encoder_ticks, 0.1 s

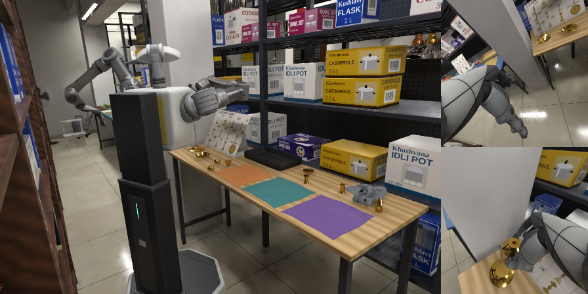R joints 91 17 -63 71 -115 61 -104, 641 254 302, -10 45 -89, 99 17 -2, 30, tips 14 20 134, 17 83 136, 7 48 68, -11 47 60. L joints 136 75 94 102 -105 -84 -148, 100 652 269, 0 0 -100, -100 0 0, 104, tips 9 10 133, 25 -112 135, 7 -113 135, -11 -113 131. Torso joints 732. Base. Camera -915 -985 597, 79 54 -28, 55 -83 -6
3085,2239,1327,2855,735,2744,859,30,14,20,134,17,83,136,7,48,68,-11,47,60,3596,2906,3115,3211,857,1094,368,104,9,10,133,25,-112,135,7,-113,135,-11,-113,131,732,0,0,2048

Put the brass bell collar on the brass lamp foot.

3088,2225,1325,2840,733,2740,859,15,12,40,130,19,63,132,7,48,68,-11,47,60,3596,2907,3115,3211,857,1094,368,104,9,10,133,25,-112,135,7,-113,135,-11,-113,131,733,0,0,2048
